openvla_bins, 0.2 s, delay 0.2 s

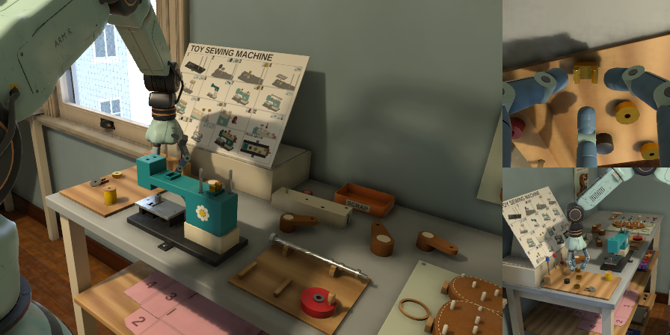R -226 13 1029, -5 93 37, -98 3 -19, 36, tips 0 -26 147, 22 13 147, -22 13 147. Base. Camera 435, 5 -93 -37

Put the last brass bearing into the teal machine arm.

128 130 129 128 128 128 64 128 128 128 128 128 128 128 128 128 128 128 128
